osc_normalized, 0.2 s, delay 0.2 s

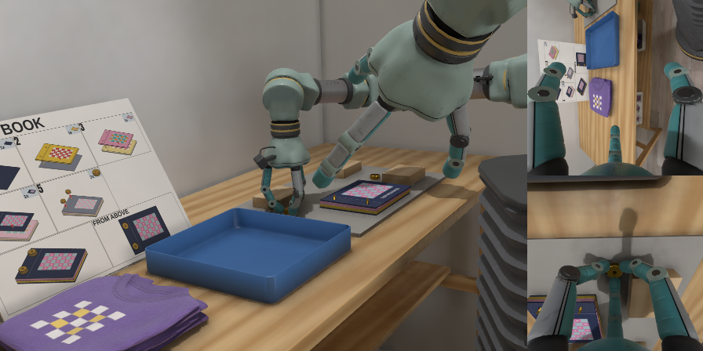R 558 -316 24, 0 0 -100, 52 -85 0, 19, tips 0 -17 146, 14 8 146, -17 9 147. L 405 289 283, 33 -66 -68, -91 -2 -41, 142, tips 0 82 147, 71 -41 147, -71 -41 147. Base. Camera 441 946 411, 13 -96 -24, -99 -12 -5

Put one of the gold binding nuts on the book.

[-0.114, -0.067, 0.102, -0.001, 0.004, 0.208, 0.95, 0.000, 0.000, 0.000, 0.000, 0.000, 0.000, 0.000, 0.000, 0.000, 0.001, 0.002, -0.001, 0.000, 0.000, 0.000, -1.00, 0.000, 0.000, 0.000, 0.000, 0.000, 0.000, 0.000, 0.000, 0.000, 0.000, 0.000, 0.000]
